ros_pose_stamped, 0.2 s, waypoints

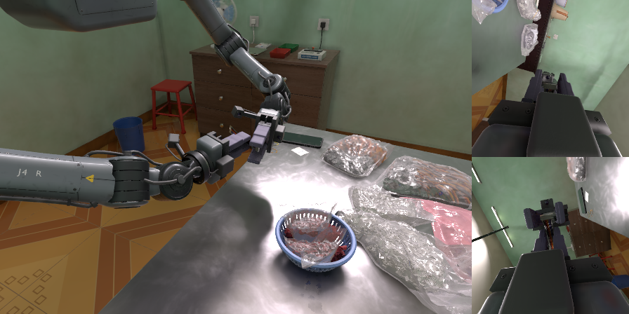R 387 -2 203, 27 96 0, -12 3 -99, 15. L 428 -19 198, 15 -99 -4, 12 -3 99, 34. Base. Camera 640 -540 526, -38 76 -52, 90 44 -1
right_pose: {position: {x: 0.3871, y: -0.0022, z: 0.2034}, orientation: {x: -0.694, y: 0.141, z: -0.053, w: 0.704}}
right_gripper: {position: 0.0153}
left_pose: {position: {x: 0.4280, y: -0.0190, z: 0.1983}, orientation: {x: 0.716, y: 0.094, z: 0.012, w: 0.692}}
left_gripper: {position: 0.0336}
base: {forward: 0.0000, left: 0.0000, turn_left: 0.000}

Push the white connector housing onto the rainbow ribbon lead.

right_pose: {position: {x: 0.3871, y: -0.0024, z: 0.2034}, orientation: {x: -0.694, y: 0.141, z: -0.053, w: 0.704}}
right_gripper: {position: 0.0000}
left_pose: {position: {x: 0.4234, y: -0.0251, z: 0.1992}, orientation: {x: 0.716, y: 0.058, z: -0.026, w: 0.696}}
left_gripper: {position: 0.0236}
base: {forward: 0.0000, left: 0.0001, turn_left: 0.000}
